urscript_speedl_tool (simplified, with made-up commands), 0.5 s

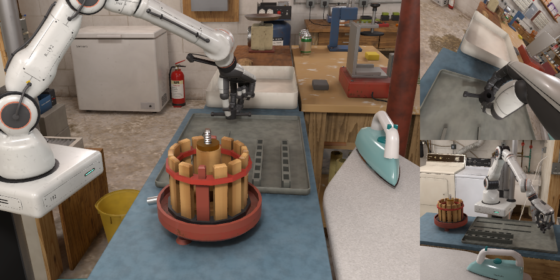R 68 478 1444, 0 100 1, 48 -1 88, 30, tips 22 38 176, 34 91 177, 9 87 177, -14 57 86, -30 57 78. Base. Camera 538, -1 38 93, 100 2 0

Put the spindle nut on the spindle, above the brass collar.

speedl(in_tool([-0.067, -0.173, -0.076, -0.01, 0.01, -0.03]), a=5)
rq_move(229)
set_thumb([0.001, 0.016, -0.005])
set_index([-0.001, -0.010, -0.001])
set_middle([-0.001, -0.010, -0.003])
set_ring([-0.002, 0.004, -0.009])
set_little([-0.002, 0.004, -0.010])
set_base([0.000, 0.000, 0.000])
